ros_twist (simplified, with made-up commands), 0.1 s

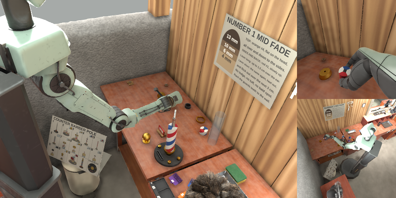R 825 -107 819, 44 46 -77, 84 -52 17, 26, tips 20 25 148, 20 85 150, 8 54 76, -13 52 68. Base. Camera -323 -575 1836, 68 37 -64, 51 -86 5

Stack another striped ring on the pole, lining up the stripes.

twist: {linear: {x: -0.091, y: -0.067, z: 0.100}, angular: {x: 0.00, y: 0.00, z: -0.24}}
gripper: {position: 0.011}
thumb: {thumb_x: 0.000, thumb_y: 0.000, thumb_z: 0.000}
index: {index_x: 0.000, index_y: 0.000, index_z: 0.000}
middle: {middle_x: 0.000, middle_y: 0.000, middle_z: 0.000}
ring: {ring_x: 0.000, ring_y: 0.000, ring_z: 0.000}
cmd_vel: {linear: {x: 0.000, y: 0.000}, angular: {z: 0.00}}
